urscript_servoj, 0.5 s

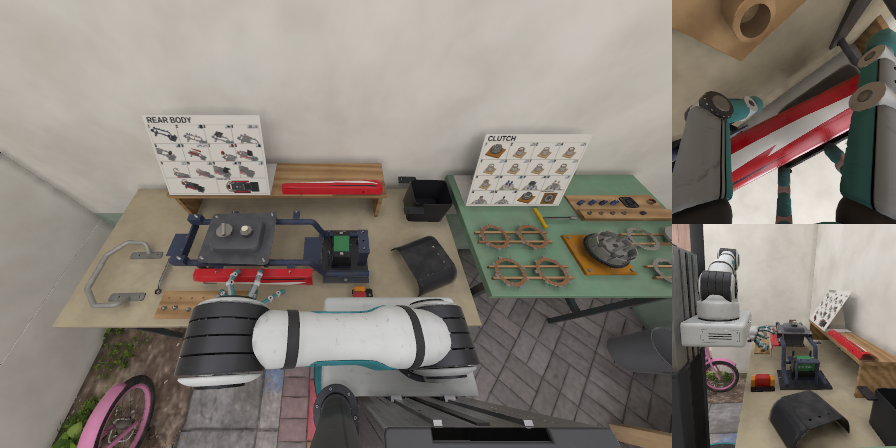R joints -93 62 100 -81 73 162, 271 493 113, 94 0 -33, 33 -1 94, 104, tips 0 -52 146, 112 -37 130, 37 51 146, -38 52 147, -110 -36 132. Torso joints 713. Base. Head 0 57. Camera 10 191 906, 54 0 -84, 0 -100 0
servoj([-1.6239, 1.0844, 1.7489, -1.4183, 1.2654, 2.8328])
rq_move(88)
set_thumb([0.000, -0.052, 0.146])
set_index([0.112, -0.037, 0.130])
set_middle([0.037, 0.051, 0.146])
set_ring([-0.038, 0.052, 0.147])
set_little([-0.110, -0.036, 0.132])
set_torso([0.713])
set_base([0.000, 0.000, 0.0000])
set_head([0.0013, 0.9957])

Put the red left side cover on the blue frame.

servoj([-1.6656, 1.0725, 1.7529, -1.3770, 1.2793, 2.8269])
rq_move(99)
set_index([0.112, -0.036, 0.130])
set_middle([0.034, 0.047, 0.146])
set_ring([-0.034, 0.047, 0.147])
set_little([-0.112, -0.036, 0.130])
